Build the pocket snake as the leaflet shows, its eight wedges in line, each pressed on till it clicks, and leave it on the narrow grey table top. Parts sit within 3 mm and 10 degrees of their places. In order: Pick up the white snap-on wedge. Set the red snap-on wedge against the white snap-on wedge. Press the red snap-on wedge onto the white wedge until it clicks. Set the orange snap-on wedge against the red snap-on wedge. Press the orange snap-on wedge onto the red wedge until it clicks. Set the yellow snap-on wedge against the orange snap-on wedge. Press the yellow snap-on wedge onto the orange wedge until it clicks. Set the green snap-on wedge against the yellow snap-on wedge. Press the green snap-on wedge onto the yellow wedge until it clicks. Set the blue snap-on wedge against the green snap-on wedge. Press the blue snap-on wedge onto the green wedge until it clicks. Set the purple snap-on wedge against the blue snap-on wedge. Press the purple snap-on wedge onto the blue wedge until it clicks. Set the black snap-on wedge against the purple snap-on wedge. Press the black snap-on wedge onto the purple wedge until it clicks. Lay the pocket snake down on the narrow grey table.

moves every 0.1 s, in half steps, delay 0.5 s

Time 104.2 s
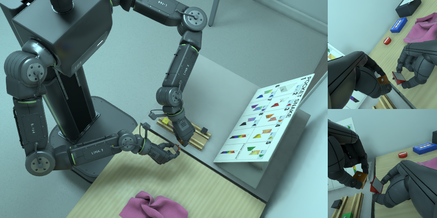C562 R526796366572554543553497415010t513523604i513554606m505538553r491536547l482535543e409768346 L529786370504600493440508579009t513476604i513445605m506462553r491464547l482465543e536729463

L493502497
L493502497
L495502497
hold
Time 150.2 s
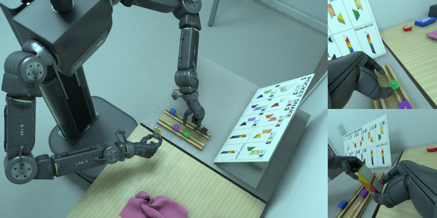C562 R508796377548547574586492449010t512524604i513554605m505538553r491536547l482535543e399756335 L541801393474588461417500555020t512483605i513438605m505463562r492466555l482467550e533741496

L491530488498500500500
L490532484
L488532484
L489528488
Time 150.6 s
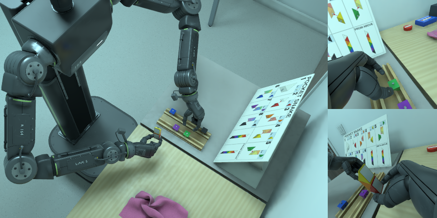C562 R508796378548547574586492449010t512524604i513554605m505538553r491536547l482535543e399756335 L541802393474588461417500555020t512483605i513438605m505463562r492466555l482467550e533741495

L492522492t500495500i500502500
L495514495t500493500i500504500
L498504498498500500500t500493500i500504500
Rt503514496 Lt500494499i500504500
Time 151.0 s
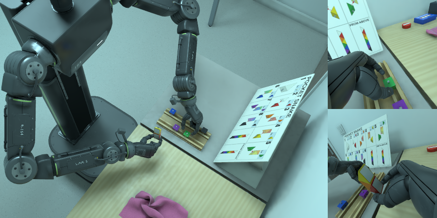C562 R508796377548547574586492449010t512524604i513554605m505538553r491536547l482535543e399756335 L539809390474588461417500556020t512483605i513438605m505463562r492466555l482467550e532745492

Lt500495500i500504500
Lt500497500i500502500
Lt501495499i501505499l500500499
Lt501489496i501511497m500500498r500500498l500500498
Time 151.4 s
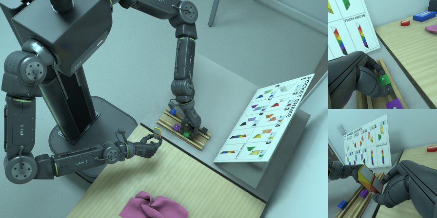C562 R508796377548547574586492449010t512524604i513554605m505538553r491536547l482535543e399756335 L539811389474588460417500555012t512477605i513441605m505464562r492466555l482467550e531748491

Lt502485495i502515496m500500497l501500498
Lt501486495r500500497l501500498
Lt501486495i502515495m500500497l501500498
Lr500500498
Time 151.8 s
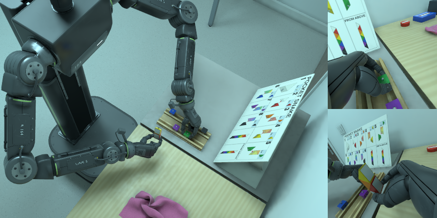C562 R508796377548547574586492449010t514523604i513554605m505538553r491536547l482535543e399756335 L539811389473588460417500555010t512475605i513442606m505464562r492466555l482467550e531748491

R500498500 L498496500m500500497r500500498l500500498
R505498497500504500500 L498482500
R514498491498512500500 L498462500i502514496m500500497r500500498l500500498
R527498484497524503500e508524519 L498430500502502498500e522460506
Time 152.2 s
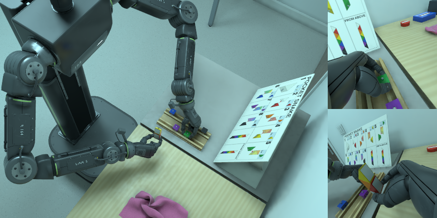C562 R508796377548547574586492449010t514523604i513554605m505538553r491536547l482535543e399756335 L539811389473588460417500555008t513474604i513443605m505463558r492466552l483467547e531748491

R538498477495534503500 L498404498505504495500m500500498r500500498l500499498e528444504
R547496471495540503500t500514496 L494388489515514482500e533428485
R550496469495542503500 L488382472524524470500e534422458
R552496466495542503500 L481386451532532460500m500499499r499499499l500499499e532416423
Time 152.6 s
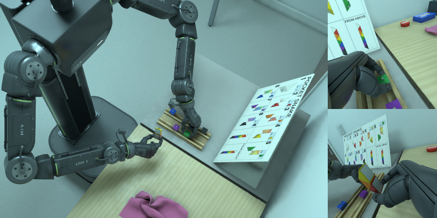C562 R509796376551547572584492446010t514523604i513554605m505538553r491536547l482535543e399757336 L538807389474588460417500555008t513474604i513444605m505463555r492466550l482467545e531747491

R549498469495542503500 L475396434536536457500
R540498475497536503500 L470426429534534458500
R527498482497526503500 L471456435529528465500
R514498491498516500500 L474484455518518478500r500499499
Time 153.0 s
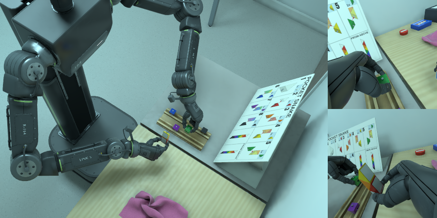C562 R517796372563550560572492431010t513524604i513554605m505538553r491536547l482535543e402763341 L538791387479592467421504561008t513474604i513444605m505463554r492466549l482466544e536736490

L480498474510508488500
L485508489
L488508492
hold
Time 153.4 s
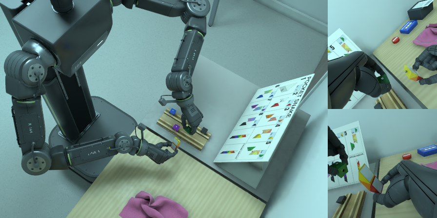C562 R525796366573553543555492417010t512524604i513554605m505538553r491536547l482535543e407770348 L534777375500600491437507577008t513474604i513444605m505462553r491465548l482465543e539724472

L496502499
hold
hold
hold
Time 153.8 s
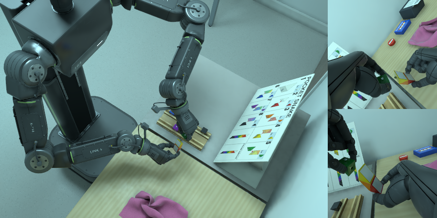C562 R526796365574553541553492416010t512524604i513554605m505538553r491536547l482535543e408771349 L532778372504600493439507579008t513474604i513444605m505462553r491465547l482465543e538724466

L496498501498502498500
L494498499
L491500498497504497500
L491500498497504497500
L493500497
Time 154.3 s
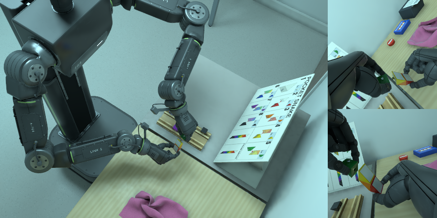C562 R526796365574553541553492416010t512524604i513554605m505538553r491536547l482535543e408771350 L531779372504600493439508579008t513474604i513444605m505462553r491465547l482465543e538724466

L493500497
L493502497
L493504497
L493504497
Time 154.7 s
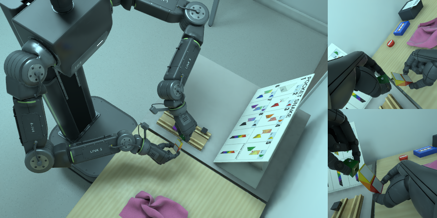C562 R526796365574553541553492416010t512524604i513554605m505538553r491536547l482535543e407771350 L530779372505600492441510580008t513474604i513444605m505462553r491465547l482465543e538725466

L493502497
hold
hold
hold
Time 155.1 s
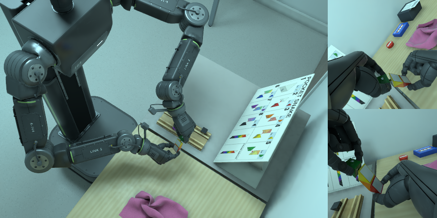C562 R526796365574553541553492416010t512524604i513554605m505538553r491536547l482535543e408771350 L529779371505599491441510580008t513474604i513444605m505462553r491465547l482465543e537725465

Lt501489497i502511497r500499500
L498500502498500502500t500496499i501504499r500499500
Lt500501500i500499500r500501500
Lt500501500i500499500r500501500
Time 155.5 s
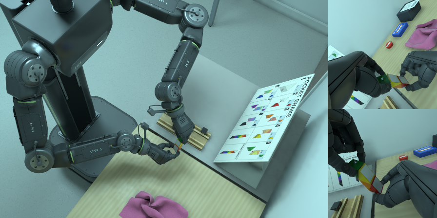C562 R526796365574553541553492416010t513524604i513554605m505538553r491536547l482535543e408771350 L529780370505599491441510580008t513474604i513444605m505462553r491465547l482465543e537726464

Lt500502500i500498500
Lt500502500i500498500
Lt500507500i500495500m500500501r500500501l500500501
L498496502i500496500m500501505r500502502l501502502
L498488502i500498500m500501506r500501505l500501504
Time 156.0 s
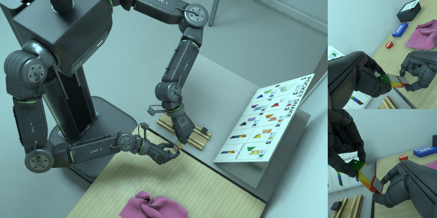C562 R526796365574553541553492416010t512524604i513554605m505538553r491536547l482535543e407771350 L529780370504599491441510580011t512475604i513442605m505462553r492465547l482465543e537726465

L499480504t500503500m500501506l500501503
L497470505m500500504r500500503
L497462505500504500500m500500503r500500502l500500501e504476501
L497462503502518498500r500500502l500500501e508466508
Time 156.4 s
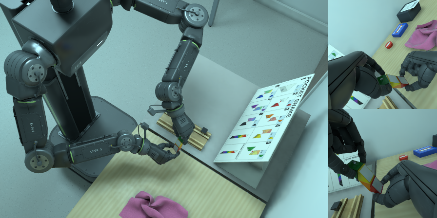C562 R526796365574553541553492416010t512524604i513554605m505538553r491536547l482535543e407771350 L529780370504599491441510580018t512481604i513437605m505463555r492466548l482466544e537726465

L496468501505538497500l500500501
L494482499509566494500r500500502l500500501
L493492497513588493500l501500501
L495498495513602493500l501500501
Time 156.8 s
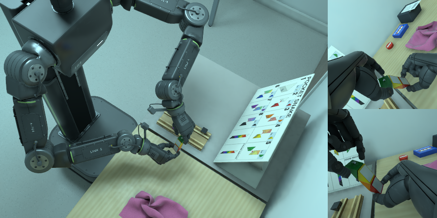C562 R526796365574553541553492416010t512524604i513554605m505538553r491536547l482535543e407771350 L529775371504599491441510580021t512484604i513437605m505464561r492466553l482467547e538724466

L494498493513606493500l500500501
L496498493511608494500l500500501
L495498495512608491500l500500501
L495498497513606493500
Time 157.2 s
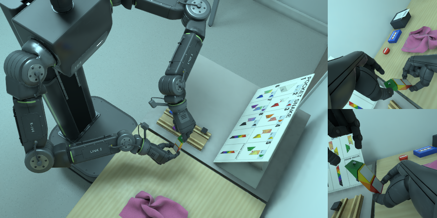C562 R526796365574553541553492416010t512524604i513554605m505538553r491536547l482535543e408771350 L528772371505600494471507596021t512484604i513437605m505464562r492466555l482467548e539718468

L494498499511600494500
L496498499507580496500
L496498501505556497500
L497500503503530497500
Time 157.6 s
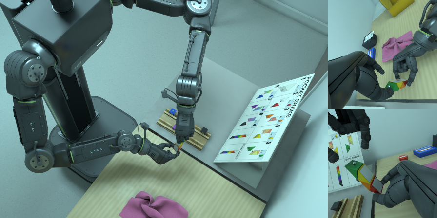C562 R526796365574553541553492416010t512524604i513554605m505538553r491536547l482535543e408771350 L528772370507600499526499596021t512484604i513437605m505464562r492466555l482467549e539715464

hold
hold
hold
hold
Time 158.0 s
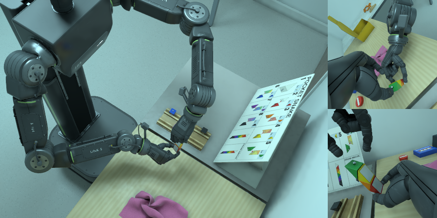C562 R526796365574553541553492416010t512524604i513554605m505538553r491536547l482535543e407771350 L527772369511599500575492565021t512484604i513437605m505464562r492466555l482467550e535719456

Lt500503501i500496501m500500504
Lt500511502i502487502m499498518
Lt500520501i504482501m499481536
Lt501522498i505480498m500454537
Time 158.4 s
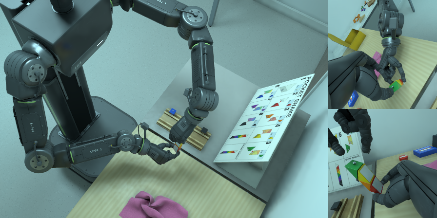C562 R526796365574553541553492416010t512524604i513554605m505538553r491536547l482535543e407771350 L527772369511599500579491561021t512484604i513437605m505464562r492466555l482467550e535719455

Lt501516497i505486497m501455524
Li504492498m501468508
Lm501484500
Lm500492499
Lt500498501i500505501m500502499
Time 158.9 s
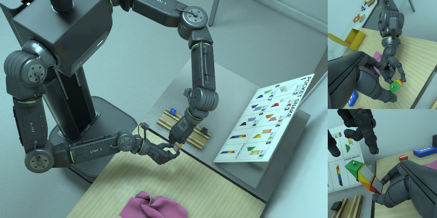C562 R526796365574553541553492416010t512524604i513554605m505538553r491536547l482535543e407771350 L527772369511599500579491561067t513505605i517416606m504435603r492466555l482467550e535719455

L500500502t500492501i500511501m500510500
L503504503t500489501i500512501m500512500
L505508505500500502500t500488501i500511500m500512500
L505512505i500511500m500512500
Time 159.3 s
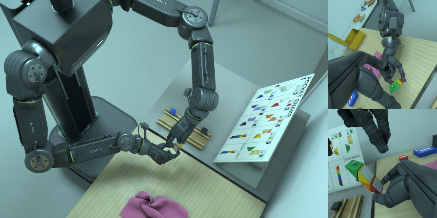C562 R526796365574553541553492416010t512524604i513554605m505538553r491536547l482535543e407771350 L527772369511599500579491561081t513511603i520411604m505412606r492466555l482467550e535719455

L507514505499500504500i500509500m500505500
L507516505t500497498i500504500m500505500e498508498
L505520505t500493499i500503500m500503500e498508498
L503524505t500499500i500502500
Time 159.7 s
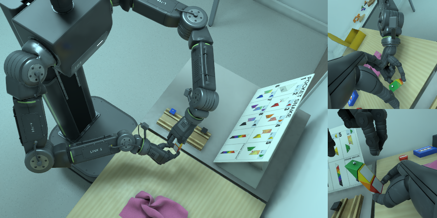C562 R526796365574553541553492416010t512524604i513554605m505538553r491536547l482535543e407771350 L528773370511599500579491561060t513498606i520426606m505426605r492466555l482467550e535720455

L501524504t500489500i499508499m500508499r500500499l500500499
L500520500t500496500i500500499m500501500r500500501l500500501
L498518498t500490499i500503499m500504499r500500499l501500500
L496516499t499501499i500496500m500497500r500500501l500500501
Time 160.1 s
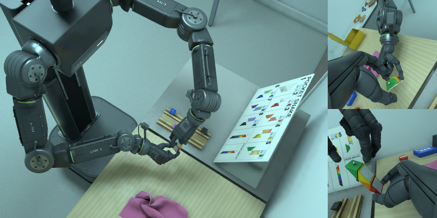C562 R526796365574553541553492416010t512524604i513554605m505538553r491536547l482535543e407771350 L529776370509600500579493561047t513492605i520433606m505432605r492466555l482467550e535721455

L496512501t499502500
L496508501500500502500t500499501i500501501m500502501
Lt500496500i500506500m500504500
L498500500t500495500i500510500m500505500
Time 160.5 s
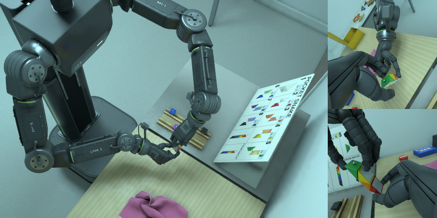C562 R526796365574553541553492416010t512524604i513554605m505538553r491536547l482535543e407771350 L529780370509600500579493561036t513485604i520436605m505436605r492466555l482467550e534723454

Lt500494500i500505500m500505500
Li500504500m500505500
Lt500496500m500504500
Lt500494498i500504499m500503499r500500499l501500499
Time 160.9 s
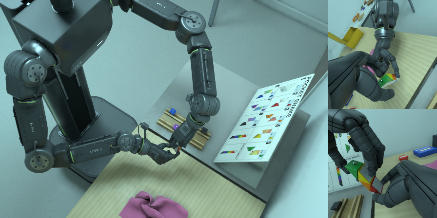C562 R526796365574553541553492416010t512524604i513554605m505538553r491536547l482535543e407771350 L529782370508600500579493561033t513484605i520438605m505438605r492466556l482467550e534725454

Lt500498500i500501500m500502500l501500500
Lt500496500i500504500m500504500
Lt500498501
Lt500499500i500504500m500505500
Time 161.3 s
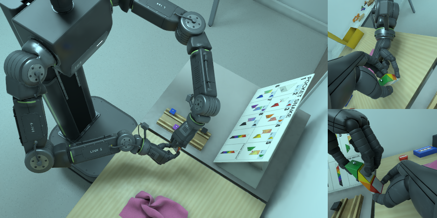C562 R526796365574553541553492416010t512524604i513554605m505538553r491536547l482535543e407771350 L529782370508600500579493561023t513479605i520443605m505443605r492466556l482467550e533725454

Lt501492498i500503499m500503499l500500499
Lt502480493i499508497m500508496r500500498l500500498
Lt503470487i498513495m499512493
Li498514495m499514493r500500497l500500498
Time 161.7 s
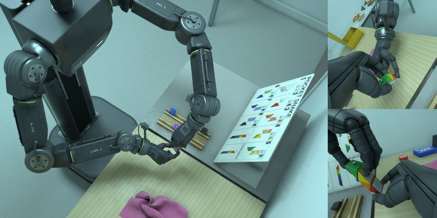C562 R526796365574553541553492416010t512524604i513554605m505538553r491536547l482535543e407771350 L529782370508600500579493561017t513476605i520446605m505446605r492466555l483467550e533725454

Li498515495m499516493l500500498
L499500504500500498500i498515494r500500498
Lr500500498l501500498
Lr500500498
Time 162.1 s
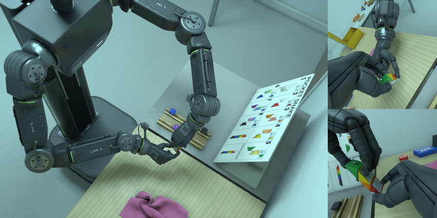C562 R526796366574553541553492416010t512524604i513554605m505538553r491536547l482535543e408771350 L529782370508600500579494561013t513472604i520447605m505446605r492467553l482467548e533725454

L500498502r500500498l500499498
Li498514495m499515493r500500498l500500498
Lr500499498l500500498
Ll500499499
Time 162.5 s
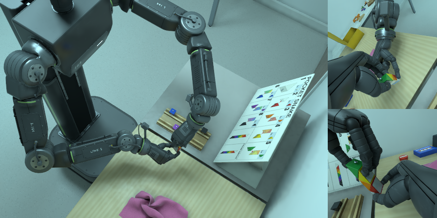C562 R526796366574553541553492416010t513523604i513554605m505538553r491536547l482535543e408771350 L529782370508600499579494561012t513472604i520448605m505447605r492467551l482467546e534725454

Lt504474488i497514495l500499499
Lr499499499
Ll500499499
hold
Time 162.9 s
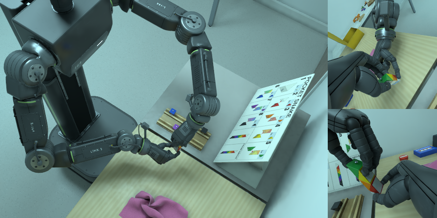C562 R526796366574553541553492416010t513523604i513554605m505538553r491536547l482535543e408771350 L529782369508600499579494561012t513472604i521448605m506447605r492466548l482466544e534725454

Lr500499499
hold
Lr500499500
Lr500499500
hold
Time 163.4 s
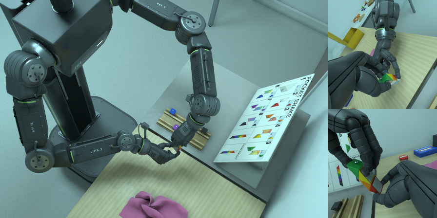C562 R526796366574553541553492416010t513523604i513554605m505538553r491536547l482535543e408771350 L529782369508600499579494561012t513472604i520448605m506447605r492464547l482465542e534725454

Lt502480492i498511496m499512495
L501500504502500500500t501493498i499504499m500504499
Lt500501500i500499500m500499500
Lt500501500i500499500r500501500
L498498502t500501500i500498500m500498500
Lt500501500i500498500m500498500
Lt500506500i500494500m500494500r500500501l500501501
L498490502t500511500i500491500m500491500l501502502
L499478504t500509500i500493500m500493500r500501505l500501503
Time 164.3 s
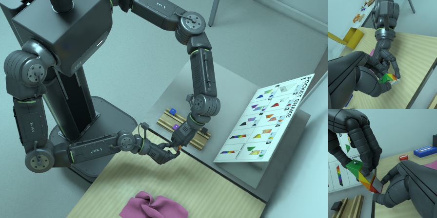C562 R526796365574553541553492416010t513523604i513554605m505538553r491536547l482535543e408771350 L529782370508600500579494561016t513475604i520446605m506445605r492464547l482465542e533725454

L497460505i500497500m500497500r500501504l500501503
L495450503l500501505
L492452502r500501503
L492464500
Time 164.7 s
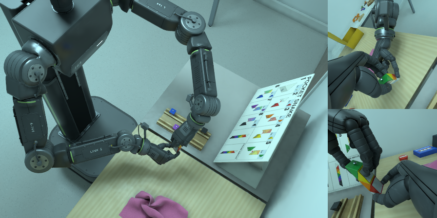C562 R526796365574553541553492416010t512523604i513554605m505538553r491536547l482535543e407771350 L529782370508600500579493561024t513478604i520442605m506441605r492465547l482465543e534725454

L494480501r500501502
Lr500500502l500500501
L498496502
hold
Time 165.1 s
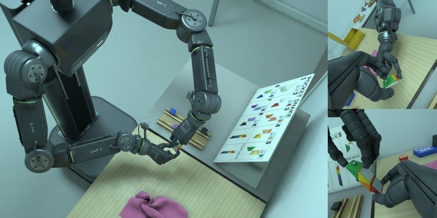C562 R526796365574553541553492416010t512523604i513554605m505538553r491536547l482535543e407771350 L529774370509600500579493561036t513485604i520437605m506436605r492466552l482467548e535721455

L498498502498500498500
Le502492498
hold
L500498502500500500500
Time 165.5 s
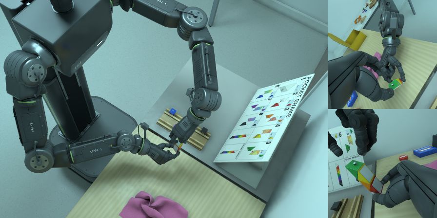C562 R526796365574553541553492416010t512523604i513554605m505538553r491536547l482535543e407771350 L528772370508600500579493561036t513485604i520437605m506436605r492467555l482467550e535720455

hold
hold
hold
Lt500503501i500496501m499504498
Lt500510502i498488502m499515490
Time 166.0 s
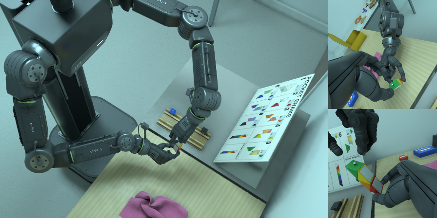C562 R526796365574553541553492416010t512523604i513554605m505538553r491536547l482535543e407771350 L528772370509600499579493561036t513485604i520437605m506436605r492467555l482467550e535719455

Lt500519500i496480500m499525474
Lt500521498i494481498m500521465
Li495487497m501512472
Lt500508498m501503486
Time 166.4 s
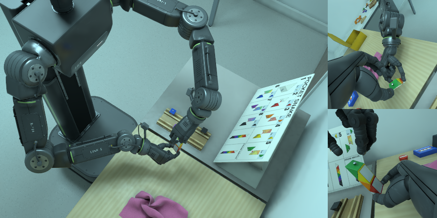C562 R526796365574553541553492416010t512523604i513554605m505538553r491536547l482535543e407771350 L528772370509600500579493561037t513486604i520436605m505437605r492467555l482467550e535719455

Lm500501494
Lm500500496
Lt500501500
hold
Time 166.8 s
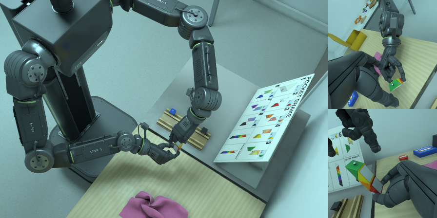C562 R526796365574553541553492416010t512523604i513554605m505538553r491536547l482535543e407771350 L528772370509600500579493561056t513507604i514413605m505463570r492467555l482467550e535719455

hold
hold
L498498511500494502500t500497501i500503501
L497498523499486504500t500491501i500509501
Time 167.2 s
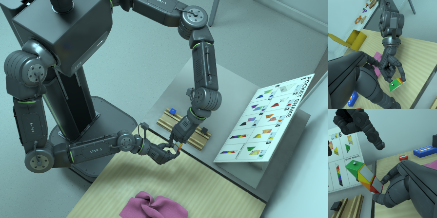C562 R526796365574553541553492416010t512523604i513554605m505538553r491536547l482535543e407771350 L528772370509600500579493561060t513511603i513412604m505464563r492467555l482467550e535719455

L497500544498470509500t500488501i500512501
L498500564497456513500t500488500i500512500
L498500584498440517500t500489500i500511500
L498498595496426521500t500488500i500512500
L497498601495418524500t500496500i500501500e511484643
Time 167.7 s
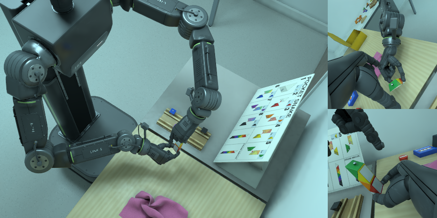C562 R526796365574553541553492416010t512523604i513554605m505538553r491536547l482535543e407771350 L528772371508600500577494563055t513507604i513416605m505464563r492467555l482467550e536719457

L495498601495414526500t500490499i500508499m500500498r500500499l501500499e500482639
L493502602495414526500t500499500i500502500m500499500r500499500l501500500e489484636
L493506600495414526500t500497500i500505500e479492627
L493524598495414526500r500500501
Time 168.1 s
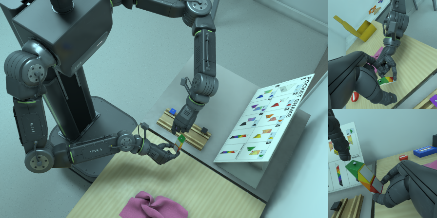C562 R526796365574553541553492416010t512523604i513554605m505538553r491536547l482535543e407771349 L528772384500600499553501585032t513492605i513431606m505464563r492467555l482467550e540719476

L494542595496414528500t501486498i501514497m500500498r500500499l500500499
L494560583495414526500t500499500i500501500m500501500r500500501l499500500
L496572566495414526500t500494499i500505499r499500500l500499500
L497578542495416524500t499504501i499494501m500500501r500500501l500500501
